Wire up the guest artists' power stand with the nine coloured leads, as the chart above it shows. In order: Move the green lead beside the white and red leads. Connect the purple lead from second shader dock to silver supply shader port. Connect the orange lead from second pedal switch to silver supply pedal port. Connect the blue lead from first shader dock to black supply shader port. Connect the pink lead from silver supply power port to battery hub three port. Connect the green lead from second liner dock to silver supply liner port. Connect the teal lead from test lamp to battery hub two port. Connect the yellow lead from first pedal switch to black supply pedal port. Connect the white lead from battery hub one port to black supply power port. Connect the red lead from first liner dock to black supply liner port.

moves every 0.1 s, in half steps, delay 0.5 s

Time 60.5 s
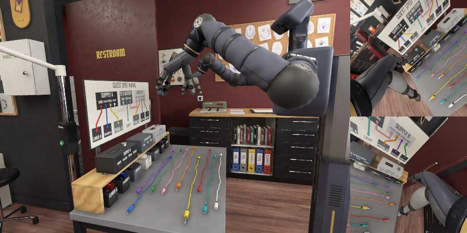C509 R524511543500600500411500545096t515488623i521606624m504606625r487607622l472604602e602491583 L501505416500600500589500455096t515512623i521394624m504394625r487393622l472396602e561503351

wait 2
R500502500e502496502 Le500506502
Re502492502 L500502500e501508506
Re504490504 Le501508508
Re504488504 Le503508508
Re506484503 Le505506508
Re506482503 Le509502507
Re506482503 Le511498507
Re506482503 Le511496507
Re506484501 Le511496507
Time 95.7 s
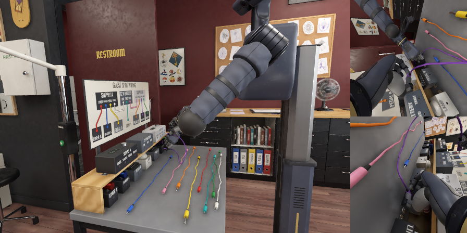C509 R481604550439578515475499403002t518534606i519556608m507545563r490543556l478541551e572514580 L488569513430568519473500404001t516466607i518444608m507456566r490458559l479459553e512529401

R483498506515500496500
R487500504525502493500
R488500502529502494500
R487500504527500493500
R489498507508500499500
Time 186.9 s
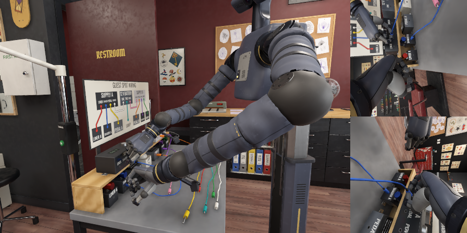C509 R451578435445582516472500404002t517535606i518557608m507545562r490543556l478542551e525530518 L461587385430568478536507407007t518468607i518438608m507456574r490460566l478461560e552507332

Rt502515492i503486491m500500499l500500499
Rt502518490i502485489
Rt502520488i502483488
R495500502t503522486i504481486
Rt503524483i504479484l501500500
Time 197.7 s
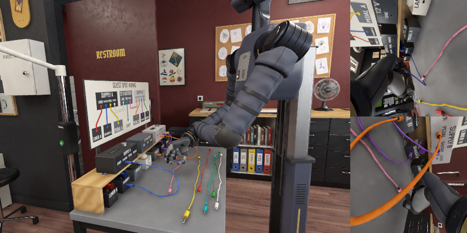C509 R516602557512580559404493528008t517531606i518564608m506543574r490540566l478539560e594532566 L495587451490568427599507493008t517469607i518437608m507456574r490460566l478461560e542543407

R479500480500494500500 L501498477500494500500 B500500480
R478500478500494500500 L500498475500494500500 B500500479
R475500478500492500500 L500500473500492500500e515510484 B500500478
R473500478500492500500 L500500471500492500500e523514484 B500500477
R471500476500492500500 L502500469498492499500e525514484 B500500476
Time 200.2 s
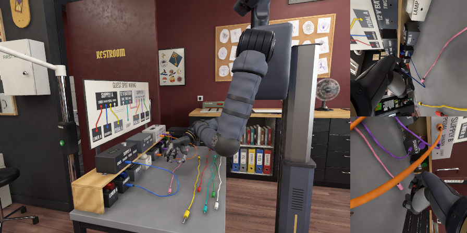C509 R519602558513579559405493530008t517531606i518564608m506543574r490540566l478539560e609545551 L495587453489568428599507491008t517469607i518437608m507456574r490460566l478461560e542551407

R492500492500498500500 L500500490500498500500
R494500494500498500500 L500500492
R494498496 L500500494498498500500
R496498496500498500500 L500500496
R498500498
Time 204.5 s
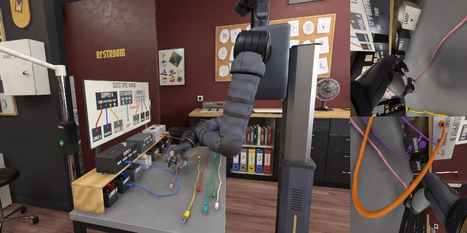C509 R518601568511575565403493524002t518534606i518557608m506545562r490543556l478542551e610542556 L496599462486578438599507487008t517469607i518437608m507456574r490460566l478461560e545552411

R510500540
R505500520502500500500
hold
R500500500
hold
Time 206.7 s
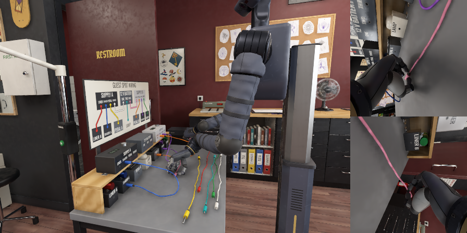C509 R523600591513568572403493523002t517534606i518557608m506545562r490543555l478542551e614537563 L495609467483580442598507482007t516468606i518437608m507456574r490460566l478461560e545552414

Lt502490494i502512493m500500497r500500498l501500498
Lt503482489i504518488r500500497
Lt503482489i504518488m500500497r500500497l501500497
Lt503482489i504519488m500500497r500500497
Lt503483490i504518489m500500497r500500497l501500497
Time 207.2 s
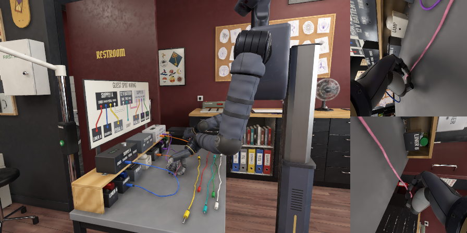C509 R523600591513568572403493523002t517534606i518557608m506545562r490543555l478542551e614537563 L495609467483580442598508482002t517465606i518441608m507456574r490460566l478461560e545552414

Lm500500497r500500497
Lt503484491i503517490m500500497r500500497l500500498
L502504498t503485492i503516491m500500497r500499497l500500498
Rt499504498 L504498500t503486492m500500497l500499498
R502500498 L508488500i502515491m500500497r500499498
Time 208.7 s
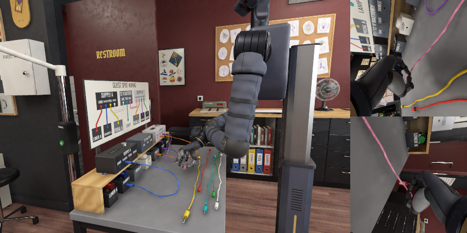C509 R541597584512568572403493523002t516535606i518557608m506545562r490543555l478542551e629531567 L513597464483580442598507481001t517465606i518442608m507455562r490458556l478459551e552553407

R470480459504470494500t501508496i501491494 L485476519496530502500t501496498i501505498
R452476458504466494500t501504498i500494496 L477474521496534502500
R448476456504466494500t501503499i500495497 L477472521496538502500
R448474458504466494500i501495497 L479472521496538502500t500495498
R450474456502464494500t501505498i501494497 L481472521496538504500
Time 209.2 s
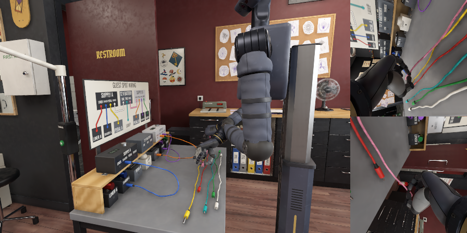C509 R557593575506568573401494514001t516535606i519557608m506545562r490543555l478542551e641523569 L528593462477579443596508472002t517465606i518442608m507455562r490457556l478458551e566553401

R448474458502464494500t501506497i501493496 L479472521496536504500
R448474458504464494500t502507496i502492495 L477472521498536502500
R448474460504464494500t502508496i502491495 L477470521498538502500
R448476458502464494500t502509496i502490494 L477472521496538502500e449488478
R448476458502466496500t502510495 L477472521496536502500t501494497i501506497e447486478
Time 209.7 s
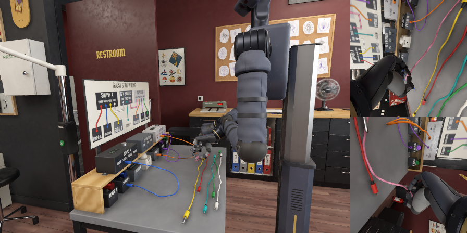C509 R542586562484565574402500479002t516535606i518557608m506545562r490543555l478542551e636523572 L521585468455575452579508439002t517465606i519443608m507455562r490457556l478458551e558552396

R448478458502466496500 L475474519496536502500t500495497i500504497e447482478
R448478458502464494500 L475474519496538502500t500496498
R448478458502464494500 L473474519498538502500
R446480458504464494500 L471474519498536502500t501495497i501506497
R446480458504464494500 L471474519496536502500t501493496i501507496
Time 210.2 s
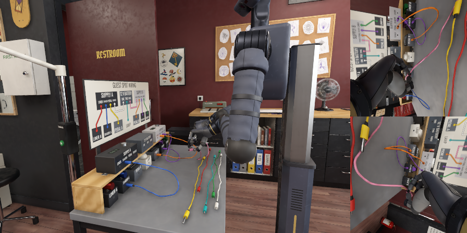C509 R529580552466564569412506452002t516535606i518557608m506545562r490543555l478542551e628523575 L515578474441573466556507418002t517465606i519443608m507455562r490457556l478458551e546549391

R446480460502464494500 L473474519496538502500t501491496i502509496
R448480460502464494500 L473476519498538502500t501490495i502510495
R448480460502466496500 L469480517498536502500t501489494i502511493
R444482462502466496500 L465488515496536502500i502511493
R443486466502464494500 L463496514496538502500t502488494
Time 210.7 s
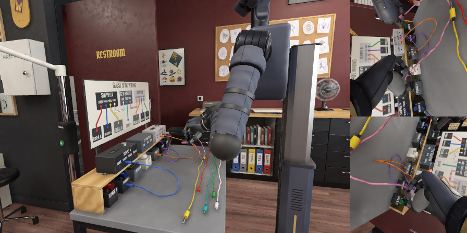C509 R514574540449564557433512427002t516535606i518557608m506545562r490543555l478542551e615522579 L507571480431571485525505403002t517465606i518442608m507455562r490457556l478458551e532543385

R437494477502468494500 L458504512498536502500
R433500485502474494500 L456506512498532502500i501511494
R431504489502484496500e424472495 L457506514498522500500t501489495
R432506493500492498500 L457504514500512500500
R440508499 L459506514t502493497i498509495
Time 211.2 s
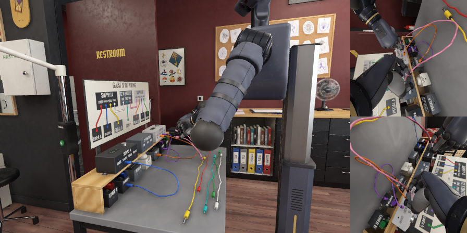C509 R497569529435566538464518409002t516535606i518557608m506545562r490543555l478542551e597516582 L498566486428569510487501401001t517465606i520443608m507455562r490457556l478458551e517532379

R452506504 L460506512t502496498i497506496e477486513
R470504505t501508497i502492495 L468506509t502497499i498505497e480488511
R484502503t500504498i501494497 L478504507i500504497m500500501r500500501l500500501e488494506
R494502500t500503498i501496497 L490502504m500500502e496498504
Li500503498r500501502e500500502
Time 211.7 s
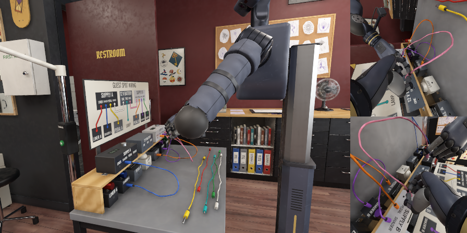C509 R481571527433567532474519405002t516535606i518557608m506545562r490543555l478542551e578511580 L487568490429568519474500404000t516464606i522443609m507455562r490457556l478458551e509524378

Lm500500502l501501501
Ri501495497
Rt501504498 Li501505498l501500500
Rt501505498i501494497 Lm500500499r500499499
hold
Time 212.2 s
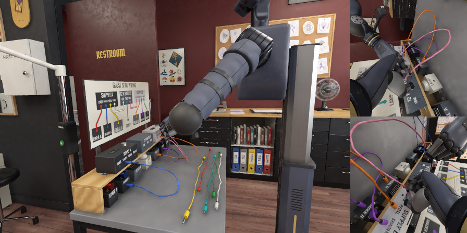C509 R476572527433567532474519405002t516535606i519557608m506545562r490543555l478542551e575510579 L482569491429568519474500403002t517465607i518443608m507455564r490458557l478458552e506523380

hold
hold
hold
hold
R500504502500500496500 Li500504498
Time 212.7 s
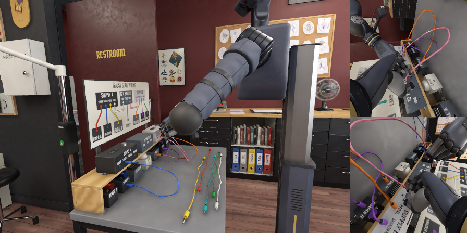C509 R476572527433567532474519405002t517535606i519557608m506545562r490543555l478542551e575510579 L482569491429568519474500403002t517466607i519443608m507455564r490457557l479459552e506523380

R500510502498502490500
R500518502495506484500 Lt500496498i501504498m500500501r500501500
R500524502493508480500
R500524504495508480500
R498520504495506482500
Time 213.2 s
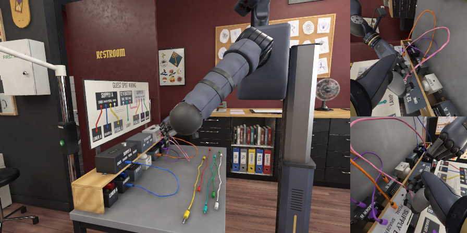C509 R476572527434568532474519405002t517535606i519557608m506545562r490543555l478542551e574510579 L482569491429568519474500403002t517466607i518443608m507455564r490457557l479459552e506523380

R496514504498504488500
R492506502498502494500
R492502502
R492498502
R494498502
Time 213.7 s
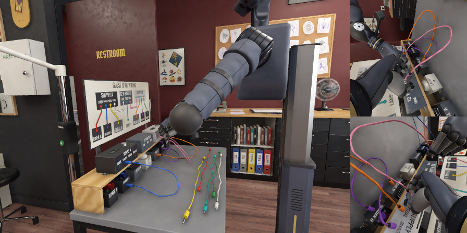C509 R477578528447579532471519406002t517535606i519557608m506545562r490543555l478542551e569508577 L482569491429568519474500403002t517465607i519443608m507455565r490458557l479459552e506523380

hold
Rt500507497i500493496
Rt501508497i501492496
Rt501509496i502490495
Rt501510495i502489494
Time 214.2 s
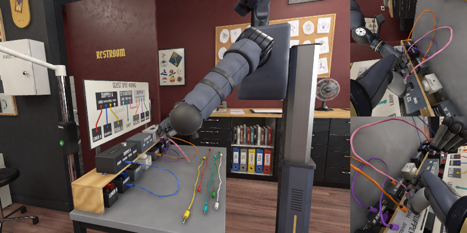C509 R475579529450580532471519406002t517534606i519557608m506545562r490543555l478542551e567507576 L482569491429568519474500403002t517465607i519443608m507455565r490458557l479459552e506523380

Rt501511494
Rt501510495
hold
Ri502490494
Rt501510496 L500500500
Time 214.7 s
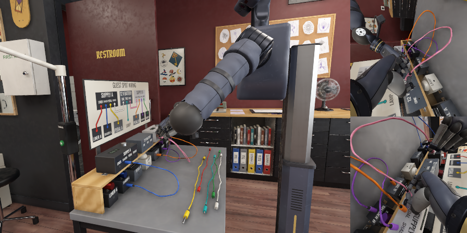C509 R475579529450580532471519406002t517534606i519557608m506545562r490543555l478542551e567507576 L482569491429568519474500403002t517465607i519443608m507455565r490458557l479459552e506523380

Rt502517491i504484490m500500501r499499501
Rt503524485i505479484
R494498502t503524484i505478483
R488498504t503525483i505477482r500501500
R486498505508500498500i505477482
R486498503520500495500m500500499
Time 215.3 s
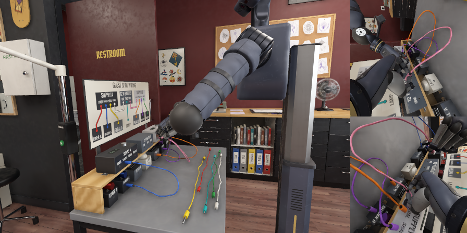C509 R475579529450580532471519406002t517534606i518557608m506545562r490543555l478542551e567507576 L482569491429568519474500403002t517465607i519443608m507455565r490458557l479459552e506523380

R488500503530500493500
R488500503532500493500
R488498503514500495500
R490498504488500503500
R490498508472500509500
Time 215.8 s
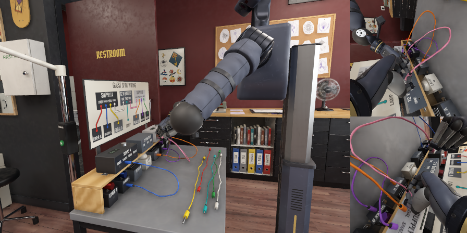C509 R475579529451580535472523407001t517535606i519557608m506545563r490543556l478542551e564507575 L482569491429568519474500403002t517465607i519443608m507455565r490458557l479459552e506523380

R490498508466500511500
R490498506484500507500
R488498504510500500500
R486500501528500495500
R486500503534500493500
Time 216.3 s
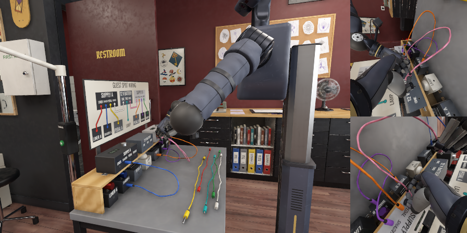C509 R474579529453578541473532409001t517535606i519557608m506545562r490543556l478542551e563507574 L482569491429568520474500403002t517465607i519443608m507455565r490458557l479459552e506523380

R486498505520500497500
R488498506492500506500
R490498506472500511500e523498519
R494496506466500511500
R492498506484500509500
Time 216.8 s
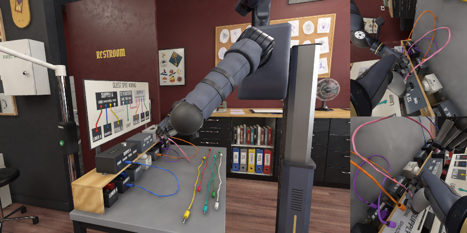C509 R474579529452577542473533410001t517535607i519557608m506545562r490543556l478542551e562507573 L482569491429568519474500403002t517465607i519443608m507455565r490458557l479459552e506523380

R490500504510500502500
R488498500530498497500
R488498502536498495500
R488498504528500497500
hold
